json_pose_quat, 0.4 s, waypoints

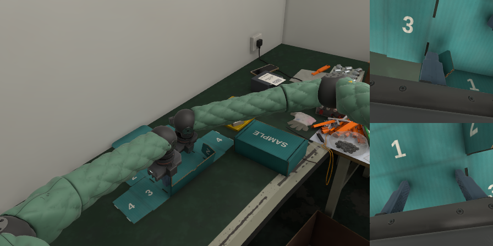R 877 -147 767, 30 2 -96, 6 -100 0, 84. L 786 -10 795, 13 1 -99, 6 -100 0, 0. Base. Camera 158 338 1557, 65 -48 -59, -65 -76 -10
{"right": {"position": [0.877, -0.147, 0.767], "rotation": [0.004, -0.988, -0.030, -0.150], "gripper": 0.084}, "left": {"position": [0.786, -0.010, 0.795], "rotation": [0.003, -0.997, -0.031, -0.066], "gripper": 0.000}, "base": [0.000, 0.000, 0.000]}

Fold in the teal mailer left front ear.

{"right": {"position": [0.878, -0.146, 0.759], "rotation": [0.006, -0.988, -0.030, -0.149]}, "left": {"position": [0.770, -0.038, 0.784], "rotation": [0.001, -0.999, -0.031, -0.006]}}
